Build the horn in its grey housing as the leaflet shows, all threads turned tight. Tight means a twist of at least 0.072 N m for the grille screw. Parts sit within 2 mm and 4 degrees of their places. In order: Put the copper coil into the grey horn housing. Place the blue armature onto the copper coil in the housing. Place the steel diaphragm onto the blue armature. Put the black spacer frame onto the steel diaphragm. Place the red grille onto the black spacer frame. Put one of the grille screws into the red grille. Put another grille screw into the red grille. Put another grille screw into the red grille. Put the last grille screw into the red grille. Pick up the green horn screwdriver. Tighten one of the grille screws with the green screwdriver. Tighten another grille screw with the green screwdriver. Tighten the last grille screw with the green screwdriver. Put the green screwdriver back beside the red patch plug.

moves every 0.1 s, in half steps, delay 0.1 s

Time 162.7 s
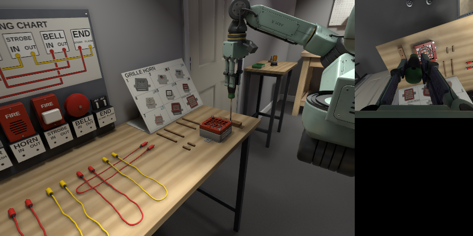C526 R554553438500600500407500464031e633526409

R497504499500624500500e500494496
R497504499500624500500e499500503
R497504497500622500500e500500500
R497504499500622500500e500500500
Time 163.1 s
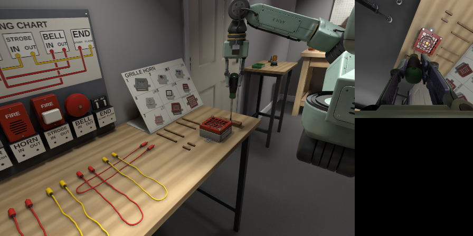C526 R554553438500600500412500547031e633525408

R496504500500624500500e498502501
R496504501500624500500e499502503
R496504501500624500500e499502503
R496504501500624500500e500500500
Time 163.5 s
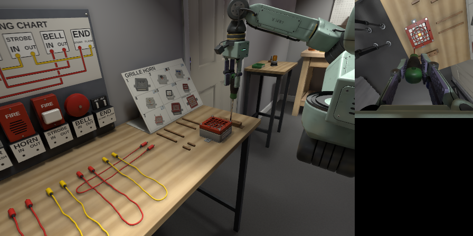C526 R553553438500600500477500597031e632524409

R496504501500624500500e499502503
R497504503500622500500e501504502
R499504503500622500500e502502499
R500504504500622500500e501498497
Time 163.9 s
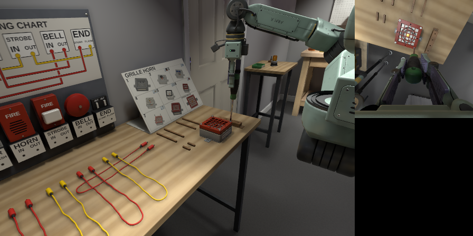C526 R553553438500600500567500574031e632524409

R500504504502624499500e503502501
R500504504500624500500e502500499
R501504504502626499500e503506501
R501504504502622499500e504504499
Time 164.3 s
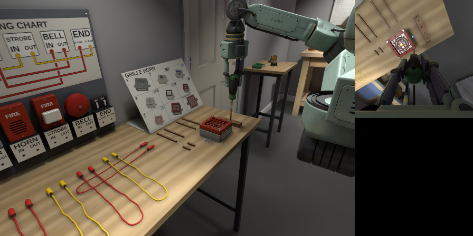C526 R553553439500600499600500508031e632524409

R501504504502622499500e504502499
R503504503500626500500e504502499
R503504503502618499500e504504500
R501500502502576499500
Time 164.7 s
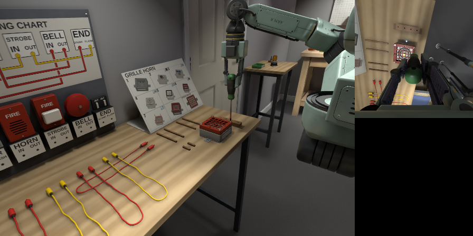C526 R553553439500600500572500430031e632525409

R501496502502524499500
R500494500502460499500e499510507
R498496501501410502500
R497500499500384500500e493520516
